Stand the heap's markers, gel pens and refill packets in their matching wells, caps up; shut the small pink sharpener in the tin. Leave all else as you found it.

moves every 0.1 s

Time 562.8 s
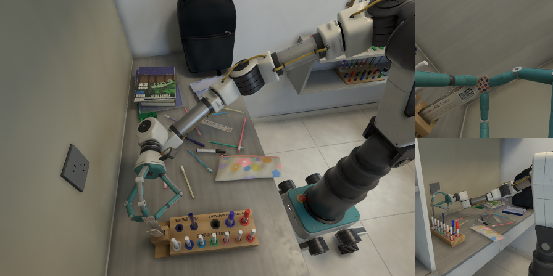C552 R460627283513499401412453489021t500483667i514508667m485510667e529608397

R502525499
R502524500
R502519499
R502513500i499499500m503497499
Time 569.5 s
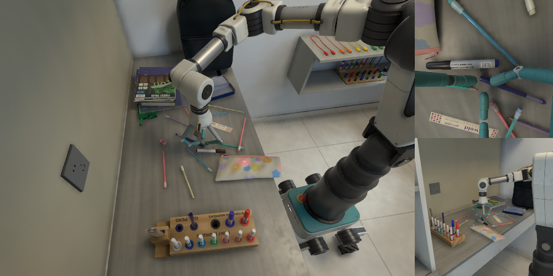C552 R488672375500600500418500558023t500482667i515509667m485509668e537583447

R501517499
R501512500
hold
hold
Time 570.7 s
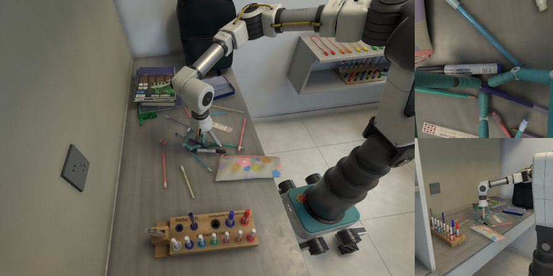C552 R488679375500600500418500557013t500489667i512507667m488507667e537585446

hold
Rt500501500i496499499m504498499
hold
hold
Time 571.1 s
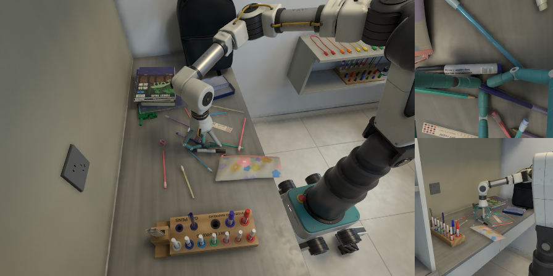C552 R488679375500600500418500557012t500488667i511506667m489506668e537585446

Ri497500499
hold
hold
Rt500502499
R501496499m504499498
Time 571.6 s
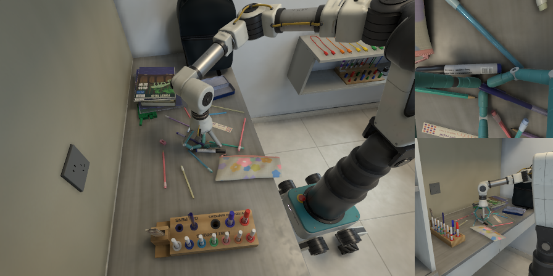C552 R488679375500600500418500557012t500489667i511506667m488506668e537585446

R501492499
R501479499t500501500
R501462499
R501445497497501503500m503499499
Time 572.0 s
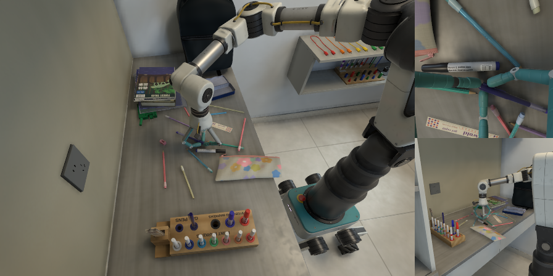C552 R488674375500600500418500558012t500489667i511506667m489506668e537583447

R502433492492502508500
R502428484483503514500i498500499
R502428474471503520500
R500431463460506520500e546488550
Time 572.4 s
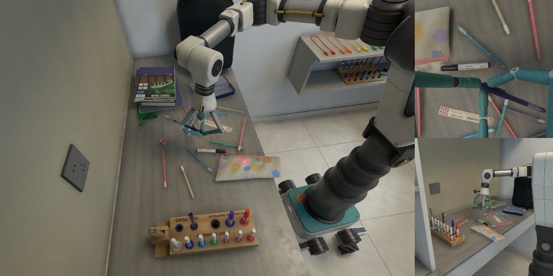C552 R487652369486598484420499560011t500489667i511507667m489506668e544576457

R498434452453512516500t500499500m503500498
R496442444450518507500
R494456438449521497500t500500499i499499499m503499498
R492473436449522490500
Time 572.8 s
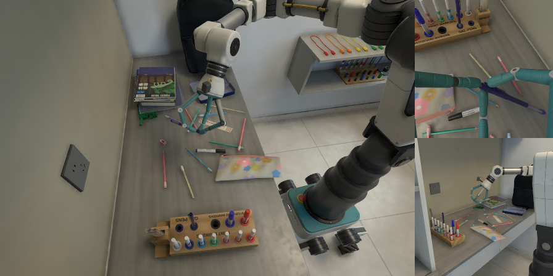C552 R485631350468575442430523568012t500489667i511507667m489506667e555576467

R492488436450523485500
R492498437452523481500e497541486
R494504439454523479500e493545478
R495505444459520480500e490541475
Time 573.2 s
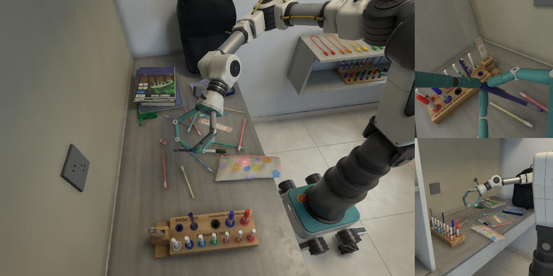C552 R481627328460542418456569557011t500489666i512506667m489505667e554588463

R498503452466517482500e484524475
R499501460472514485500e479507476
R499500463475513486500e479507474
R498501457474516485500e480521465
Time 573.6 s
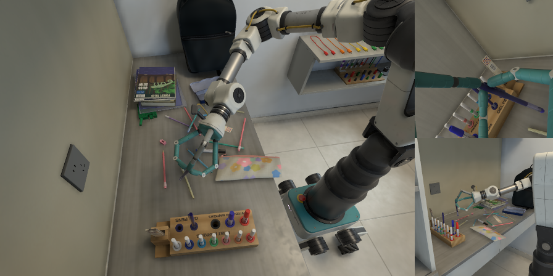C552 R478627314451520415479592533011t500489666i512506667m489505667e547592455

R495503450472519482500e481537453
R491505446473520482500
R486507448476518484500
R484507457483513490500
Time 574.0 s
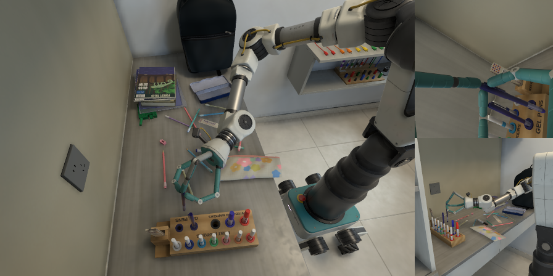C552 R474627297437506422502600505011t500489666i512506667m489505667e541605438

R483506466489508495500
R486504477
R490502485
R495501492
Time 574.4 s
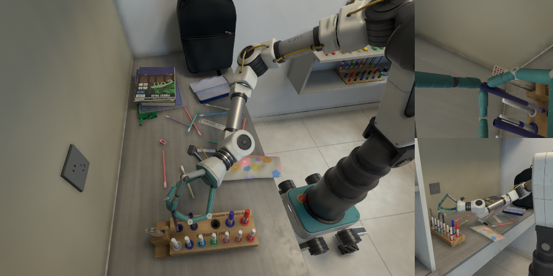C552 R468629289432501426507600495011t500489666i512506667m489505667e539612427

R498499496500500500500
hold
hold
hold
hold
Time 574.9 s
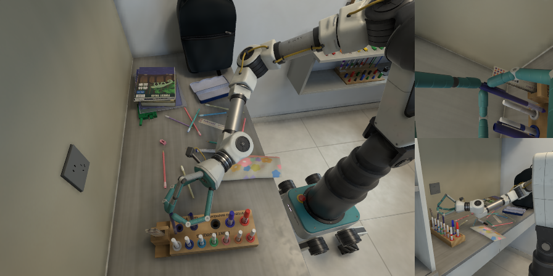C552 R467629288432501426507600495011t500489666i512506667m489505667e539612426

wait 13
Rm502499499
hold
hold
Ri498500500
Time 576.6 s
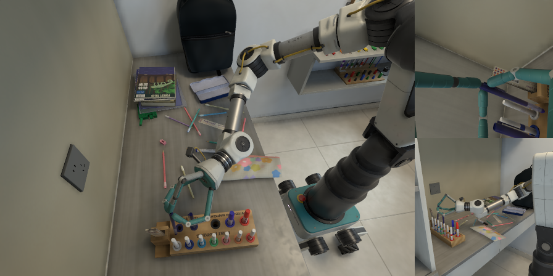C552 R467629288432501426507600495011t500489666i511506667m489505667e539612426

hold
hold
hold
Ri498499499
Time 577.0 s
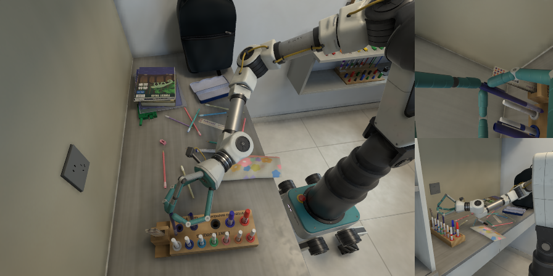C552 R467629288432501426507600495012t500489666i511507667m489505667e539612426

hold
hold
hold
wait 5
Rm503500499
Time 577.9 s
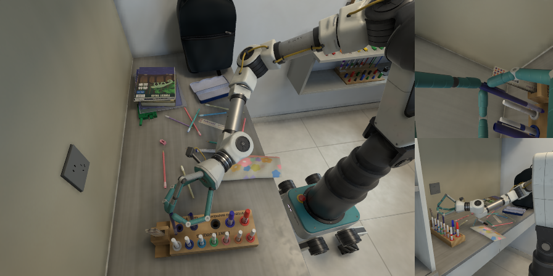C552 R467629288432501426507600495011t500489666i511506667m489505667e539612426

hold
hold
hold
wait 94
R502499500501500499500
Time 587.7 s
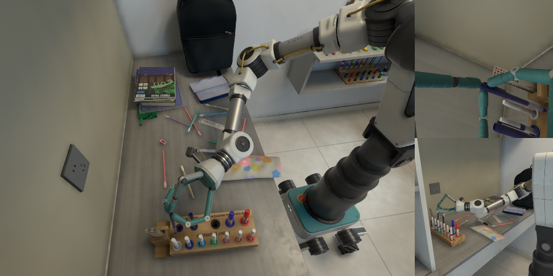C552 R467629288432501426507600495011t500489666i512506667m489505667e539612426

R503500500503500499500
R503500500505500498500m502500499
R503500499507499498500
R503500499507499497500
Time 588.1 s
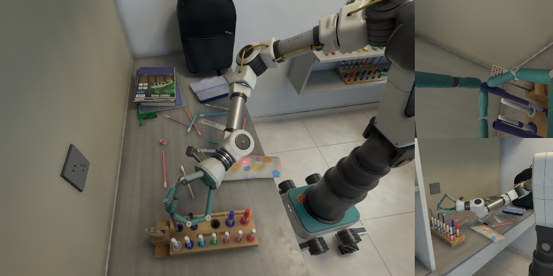C552 R468630288432506426509600500011t500489666i512506667m489506667e538610427

R503501499506499497500
R502500500504500498500
hold
hold
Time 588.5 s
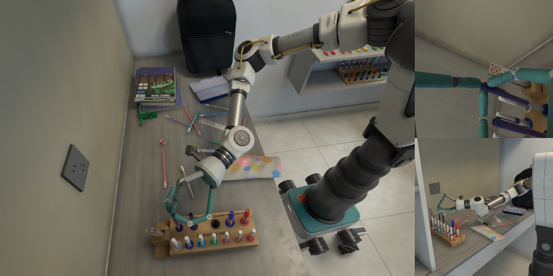C552 R468631288433511426512599505011t500489666i512506667m489506667e536607427

R501499499
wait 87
R501498500
hold
R501500500
R501502499
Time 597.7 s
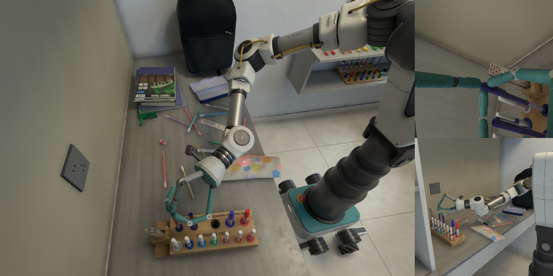C552 R468631288433512427512599505011t500489666i511506667m489506667e536607427

R501505499
R501505499
R501506499
R501505499
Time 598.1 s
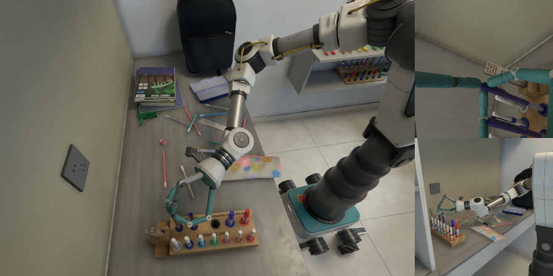C552 R468633288433511427512599505012t500489666i511506667m489506667e536608427

R502506499
R502506499
R502506500
R501505500
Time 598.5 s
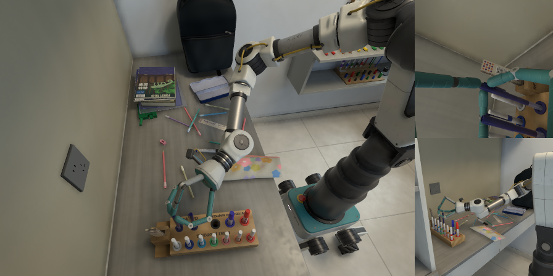C552 R468636288433512427512599505012t500489666i512506667m489506667e537610426

R501505500
R501505499
R501505499
R501505499
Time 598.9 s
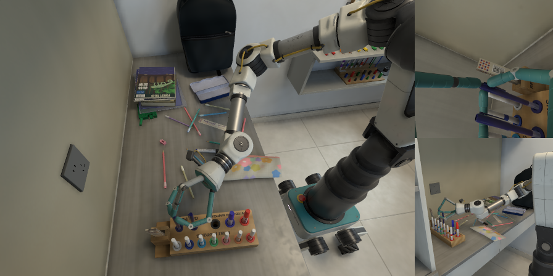C552 R468638288433512427512599505012t500489666i512506667m489506667e538611426

R501504499t500499501i499500500m501500500
Rt500497501i501501500m499501500
Rt500495501i503502501m497503500
Rm497503500
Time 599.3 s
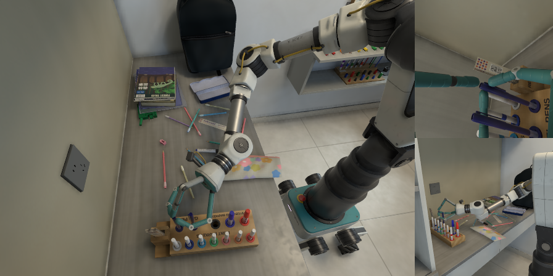C552 R468639288433511427512599505018t500485667i513507667m487508668e538612426

hold
Rm499500500
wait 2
R501494499
R502489499
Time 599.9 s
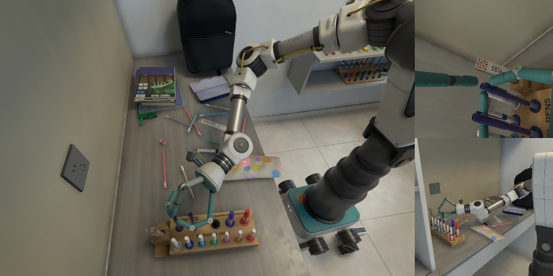C552 R468639288433512427512599505020t500484668i514508668m486508668e538612426

R502481500
R502474500501500501500
R502470503502499502500e491478508
R502470506505498505500
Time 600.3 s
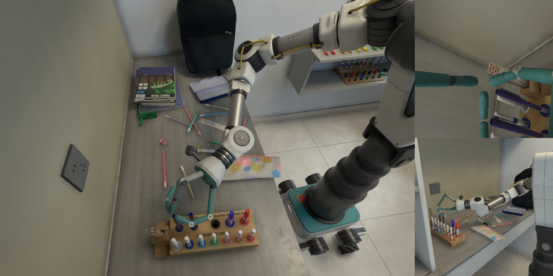C552 R468632288433511426511599506020t500484668i514508668m486508668e536607427

R505478514508494511500
R507486521512489517500t500497500i502502500m498501500
R509494531518484523500t500493500i506504500m494503500
R509496536523481526500
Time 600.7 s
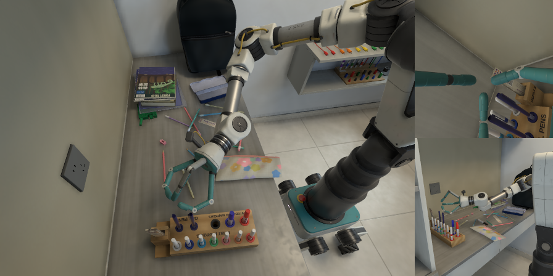C552 R471626295441511420490597521030t500478668i518511668m482510668e536600435

R510498536525481526500
R510498532525483523500
R509498528523485521500e522502529
R509496530526484523500e530519527
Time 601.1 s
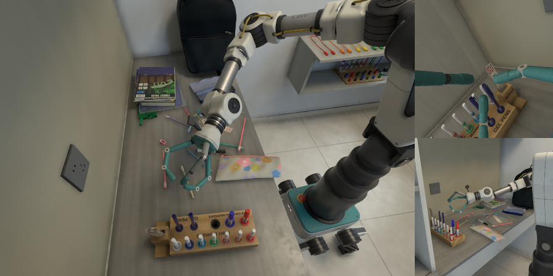C552 R474626305451518415463584540034t500477668i520512668m480511668e541593448

R512496537531481527500e532518528
R514493543536477532500e526499529
R517493545539473534500
R518493546541471535500
